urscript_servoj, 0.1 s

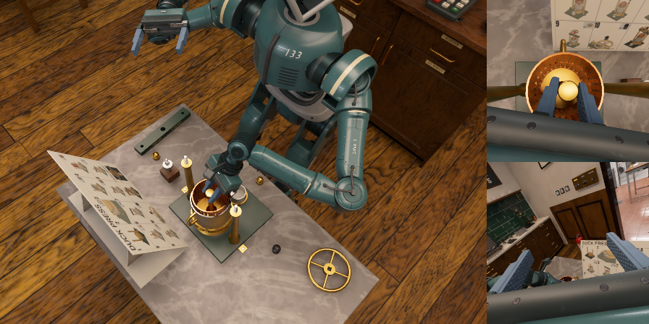R joints 49 45 -5 141 -117 71 39, 418 -149 507, 78 62 -7, 60 -78 -20, 110. L joints 69 41 -73 115 -129 83 57, 498 121 183, 48 -11 -87, -23 -97 0, 27. Torso joints 402. Base. Camera 782 502 1178, -38 -34 -86, -72 70 4
servoj([0.8501, 0.7803, -0.0849, 2.4601, -2.0363, 1.2379, 0.6854]) # right
rq_move(0) # right
servoj([1.1986, 0.7169, -1.2731, 2.0157, -2.2436, 1.4490, 0.9998]) # left
rq_move(191) # left
set_torso([0.402])
set_base([0.000, 0.000, 0.0000])

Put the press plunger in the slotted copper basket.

servoj([0.8491, 0.7809, -0.0832, 2.4613, -2.0354, 1.2378, 0.6857]) # right
servoj([1.2000, 0.7144, -1.2739, 2.0171, -2.2427, 1.4561, 1.0010]) # left
rq_move(213) # left
set_base([0.000, 0.000, 0.0001])
